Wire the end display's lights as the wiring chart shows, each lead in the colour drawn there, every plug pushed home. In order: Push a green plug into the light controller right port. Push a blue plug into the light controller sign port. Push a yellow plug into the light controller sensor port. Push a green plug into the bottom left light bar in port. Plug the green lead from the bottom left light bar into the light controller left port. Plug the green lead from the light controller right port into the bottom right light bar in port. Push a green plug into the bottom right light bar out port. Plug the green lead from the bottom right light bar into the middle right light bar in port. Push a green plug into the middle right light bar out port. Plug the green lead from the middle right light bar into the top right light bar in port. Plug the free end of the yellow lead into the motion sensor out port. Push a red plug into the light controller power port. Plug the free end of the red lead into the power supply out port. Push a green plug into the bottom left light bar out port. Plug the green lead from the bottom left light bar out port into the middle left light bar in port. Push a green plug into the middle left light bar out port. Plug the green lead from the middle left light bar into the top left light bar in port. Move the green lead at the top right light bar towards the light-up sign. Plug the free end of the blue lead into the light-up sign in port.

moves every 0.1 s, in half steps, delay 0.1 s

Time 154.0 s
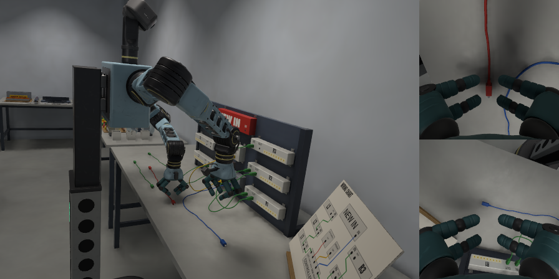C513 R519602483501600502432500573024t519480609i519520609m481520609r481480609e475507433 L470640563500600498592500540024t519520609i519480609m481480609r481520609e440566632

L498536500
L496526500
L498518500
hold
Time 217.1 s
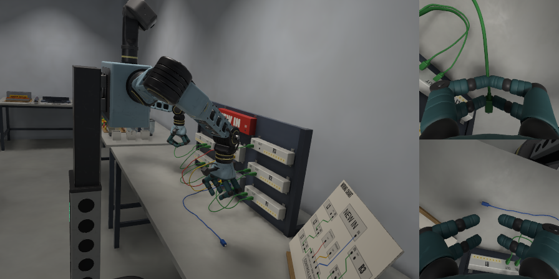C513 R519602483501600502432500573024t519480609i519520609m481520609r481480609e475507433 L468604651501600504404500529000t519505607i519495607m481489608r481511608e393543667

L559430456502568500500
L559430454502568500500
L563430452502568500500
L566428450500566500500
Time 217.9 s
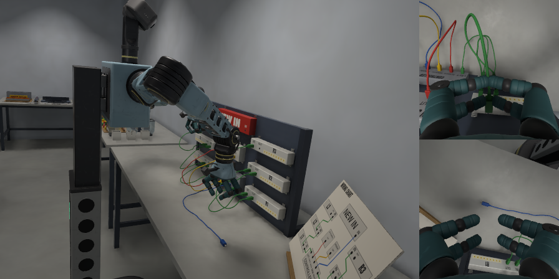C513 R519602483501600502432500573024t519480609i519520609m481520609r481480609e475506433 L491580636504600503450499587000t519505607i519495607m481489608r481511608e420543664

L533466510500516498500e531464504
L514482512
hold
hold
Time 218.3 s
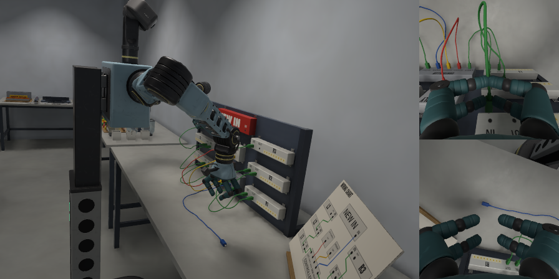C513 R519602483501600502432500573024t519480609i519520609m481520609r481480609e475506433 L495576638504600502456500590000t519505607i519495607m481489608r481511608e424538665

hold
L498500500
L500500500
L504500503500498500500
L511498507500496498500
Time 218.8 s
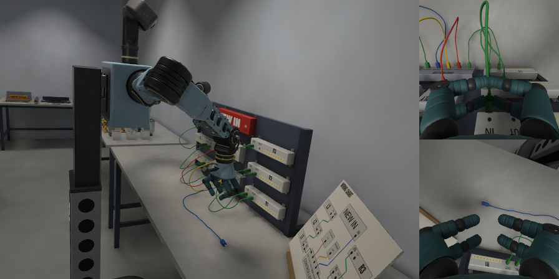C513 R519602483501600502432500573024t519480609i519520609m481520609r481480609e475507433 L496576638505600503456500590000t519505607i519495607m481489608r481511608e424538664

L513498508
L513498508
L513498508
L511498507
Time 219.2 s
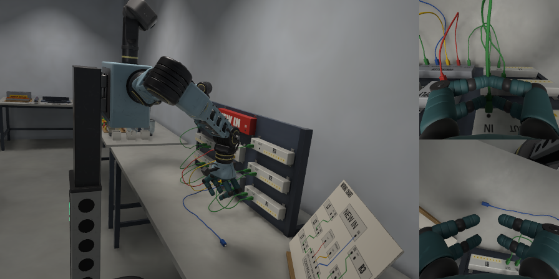C513 R519602483501600502432500573024t519480609i519520609m481520609r481480609e475507433 L498576639505600502455500589000t519505607i519495607m481489608r481511608e426538664

L511500507
L511500507
L513500508
L513500508
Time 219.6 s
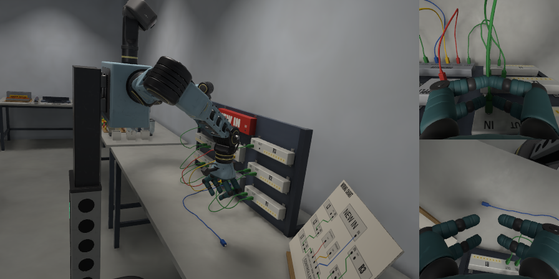C513 R518602483502600502432500573024t519480609i519520609m481520609r481480609e475507433 L500576640505600503455500589000t519505607i519495607m481489608r481511608e427538663

L515500510
L517502510
hold
hold
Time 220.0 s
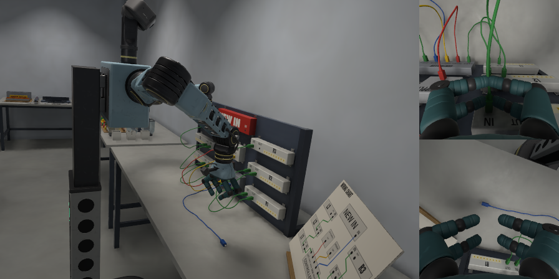C513 R518602483502600502432500573024t519480609i519520609m481520609r481480609e475507433 L501575641506600503455500589000t519505607i519495607m481489608r481511608e428538663

L504502503
L500502502
hold
L500500502
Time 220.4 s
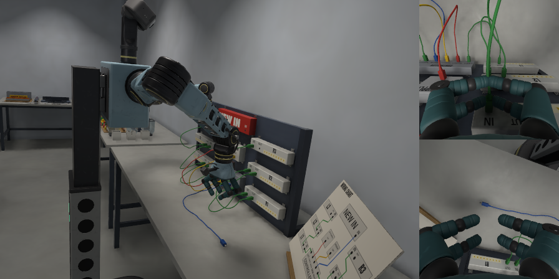C513 R518602483502600502432500573024t519480609i519520609m481520609r481480609e475507433 L501575641506600503455500589000t519505607i519495607m481489608r481511608e428538663

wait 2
Lt500488489i500518481r500479480
Lt500494493i500512487m500515486r500484486
Lt500505499i500498497m500503496r500497496
Lt500514502i500486502m500492501r500507501
Lt500515503i500484502m500491501r500509501
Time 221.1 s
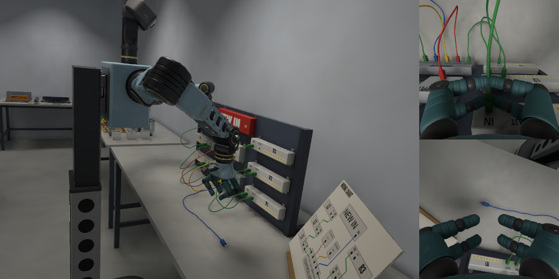C513 R518602483502600502432500573024t519480609i519520609m481520609r481480609e475507433 L501575641506600503455500589001t519510606i519492606m481487608r481513607e428538663

Lt500514503i500484503m500490502r500510502
Lt500506501i500492501m500494501r500506501
Lt500501501i500498501m500498501r500502501
R496496502 L494496499t500498500
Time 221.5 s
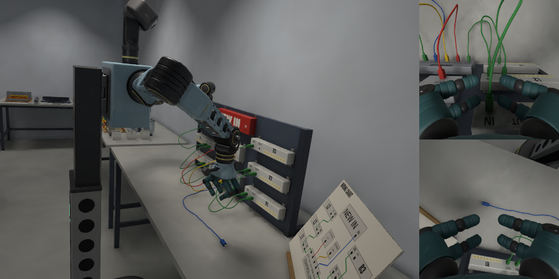C513 R519602483501600502432500573024t519480609i519520609m481520609r481480609e475506433 L502576641505600503455500589027t519522609i519478609m481479609r481521609e428538663

R500488514 L492486497m500501500r500499500
R508478533500502500500 L485476492i500501500
R516458565500506500500 L453476476500502500500e474484515
R523440592500510500500 L414486458500506502500e447480527
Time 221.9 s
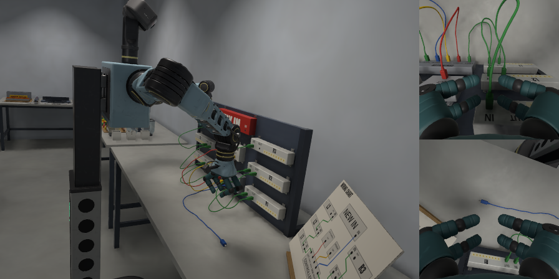C513 R520599488501600502433500574024t519480609i519520609m481520609r481480609e477509434 L499573639506600503455500589024t519520609i519480609m481480609r481520609e427537664

R526426616500514500500 L381504446500508502500e423484530
R528422628500518498500 L362518442498510502500e409492527
R530422633500520498500 L354532447498512502500e396492523
R533424637500520498500 L356538461499514504500
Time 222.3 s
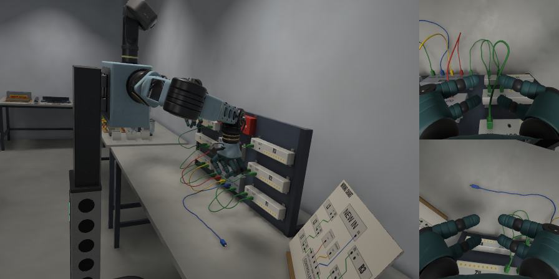C513 R525586508502600501440500580024t519480609i519520609m481520609r481480609e490520440 L479575631506600503460500591024t519520609i519480609m481480609r481520609e412535669

R533428639502520500500 L376542505497514504500
R531432641502520500500 L406540554497514504500
R532436643502518498500 L450532603497514504500
R531440641500516498500 L490524632499516504500
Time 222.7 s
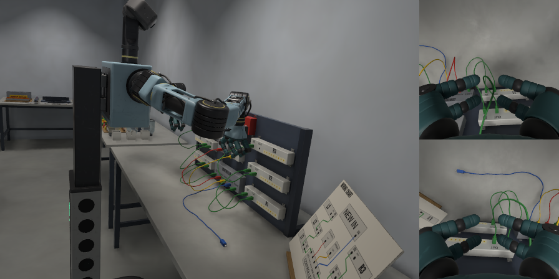C513 R532575531502600501450500586024t519480609i519520609m481520609r481480609e507532459 L462581636505600501467500594024t519520609i519480609m481480609r481520609e392528671

R529452621500514498500e562508625 L510520648500516504500
R526464598e544488597 L510524650500514502500
R530482565e528478565 L478536634500514502500
R535492540502502498500e518480544 L437548611502514500500
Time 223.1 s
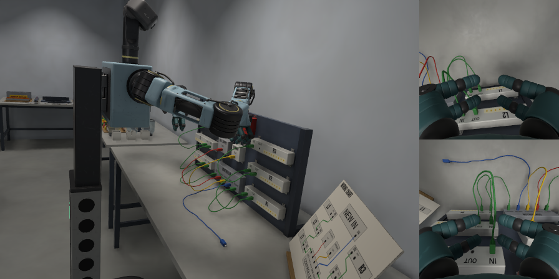C513 R537568550502600501455501589024t519480609i519520609m481520609r481480609e516532477 L464586661503600500476501597024t519520609i519480609m481480609r481520609e386525670

R528500519 L398558573502512502500
L374562538502512500500
L362562507502510502500
L363556487502508502500
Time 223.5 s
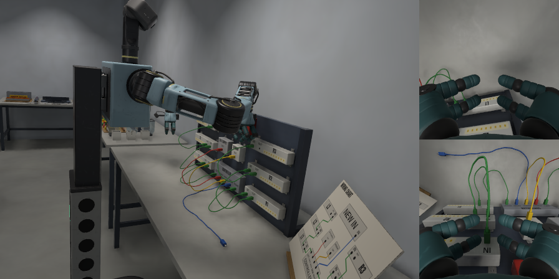C513 R541568552503600501455500590024t519480609i519520609m481520609r481480609e517531480 L445596670502600500483500598024t519520609i519480609m481480609r481520609e372513666

L391540469
L427522463
L462508470
L484502482
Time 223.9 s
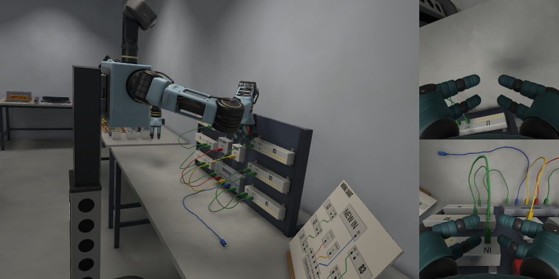C513 R541568552503600501456500590024t519480609i519520609m481520609r481480609e517531480 L430602665502600501485499599024t519520609i519480609m481480609r481520609e365504661

hold
hold
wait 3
R499498494
hold
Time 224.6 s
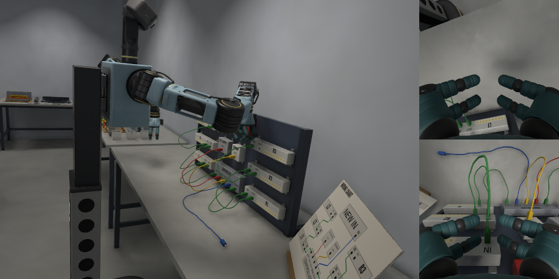C513 R541568552503600501455500590024t519480609i519520609m481520609r481480609e517531480 L429602665502600501485500599024t519520609i519480609m481480609r481520609e365504661

hold
hold
hold
R502512500
R506522501500502500500
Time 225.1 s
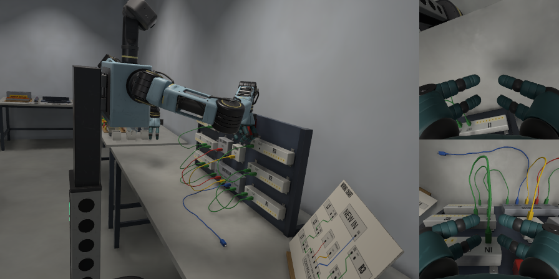C513 R541568552503600501456500590024t519480609i519520609m481520609r481480609e517531480 L429602665502600501485500599024t519520609i519480609m481480609r481520609e365504661

R510532503
R510532503
R508528501
R506520501
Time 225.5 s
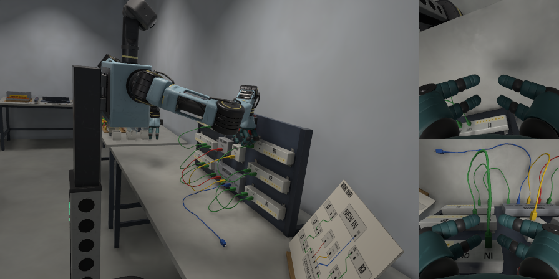C513 R543573553503600501456500590024t519480609i519520609m481520609r481480609e516533481 L430602665502600501485500599024t519520609i519480609m481480609r481520609e365504661

hold
R502504500
hold
hold
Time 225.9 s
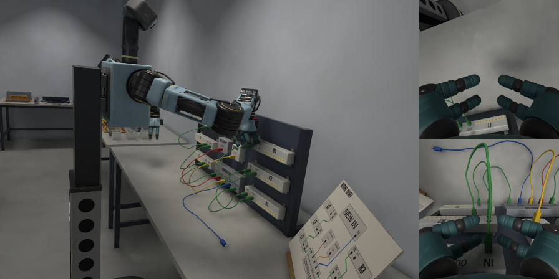C513 R543575553503600501456500590024t519480609i519520609m481520609r481480609e516533481 L429602665502600501485500599024t519520609i519480609m481480609r481520609e365504661

hold
Rt500505500i500495500m500495500r500505500
hold
Rt500505500m500495500r500505500
Rt500505500i500495500m500495500r500505500
Rt500505500i500495500m500495500r500505500
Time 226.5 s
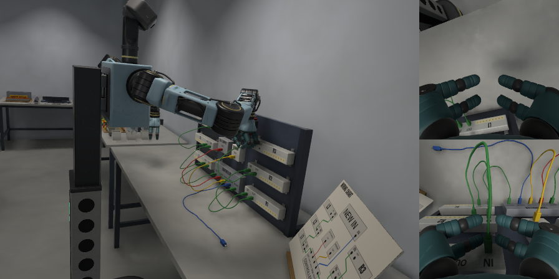C513 R543575553503600501456500590015t519485609i519516609m481516609r481485609e516533481 L430602665502600501485500599024t519520609i519480609m481480609r481520609e365504661

Rt500505500m500495500r500500499
Rt500505500i500495500m500495500r500499500
Rt500505500i500495500m500500499
Rt500505500m500501499
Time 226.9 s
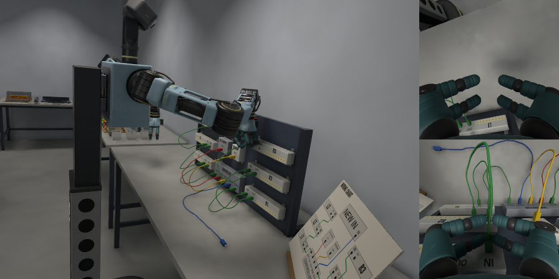C513 R543575553503600501456500590003t519491609i519511609m481512610r481485609e516533481 L429602665502600501485500599024t519520609i519480609m481480609r481520609e365504661

Rt500505500i500495500
Rt500505500i500495500
R502500498502500500500t500505500
R506500499t500504499i500494499
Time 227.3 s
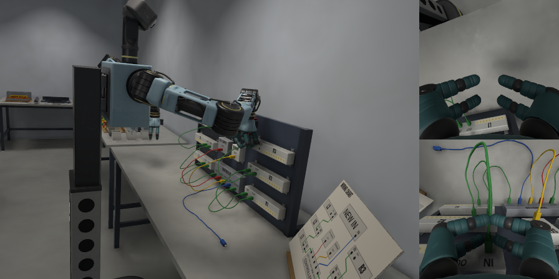C513 R544575553503600501456500590000t519495610i519508610m481513609r481485609e516533481 L430602665502600501485500599024t519520609i519480609m481480609r481520609e365504661

R510500501t500505496i500493495m500494497r500506497
R512500503t500511489i500484485m500485489r500516488
R513500504t500516483i500477475m500478480r500522480
R515498504t500517481i500476472m500478478r500522478
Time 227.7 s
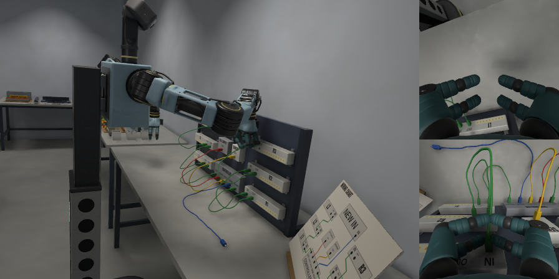C513 R544575553503600502456500590000t519495611i519507611m481511608r481488608e516533482 L429602665502600501485500599024t519520609i519480609m481480609r481520609e365504661

R515498504t500516482m500479479 L502500498
Ri500477473r500521479
Rt500516483
hold
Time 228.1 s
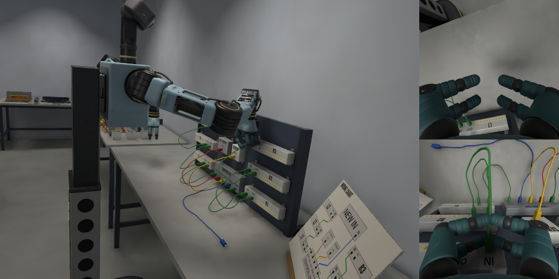C513 R545575554503600502456500590000t519496610i519507610m481510608r481488608e516533482 L429602665502600501485500599024t519520609i519480609m481480609r481520609e365504661

R513498504500500500500
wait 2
R508498501
R504498498
R502498498
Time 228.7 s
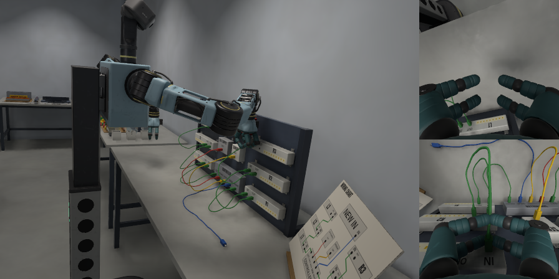C513 R544575554504600502456500590000t519496610i519507610m481510608r481488608e516533482 L429602665502600501485500599024t519520609i519480609m481480609r481520609e365504661

hold
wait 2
Ri500477474m500480480r500521480
Rt500509488i500484482m500485486r500516486
Rt500496496i500499494m500498497r500503496
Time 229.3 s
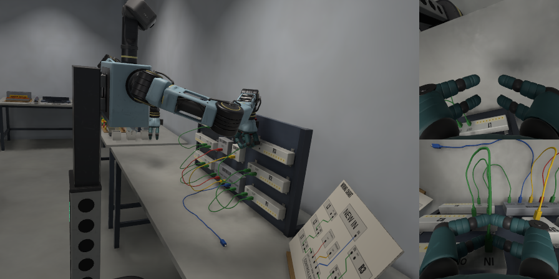C513 R544575553504600502456500590000t519495610i519507610m481510608r481488608e516533482 L429602665502600501485500599024t519520609i519480609m481480609r481520609e365504661

Rt500487499i500511499m500509501r500493501
Rt500485500i500514500m500510501r500492501
Rt500486502i500516502m500510502r500491502
Rt500494501i500508501m500506501r500495501
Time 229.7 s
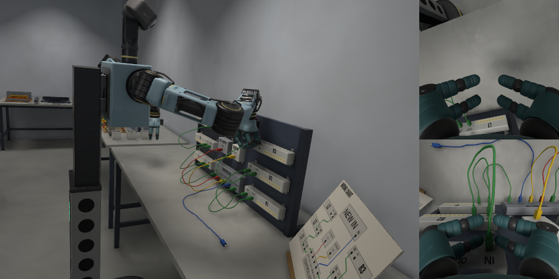C513 R545575554503600502456500590021t519481609i519518609m481519609r481481609e517533482 L430602665502600501485500599024t519520609i519480609m481480609r481520609e365504661

Ri500503500m500502500r500498500
R496496497t500501500i500499500
R491484491m500499500r500501500
R485472480500502500500
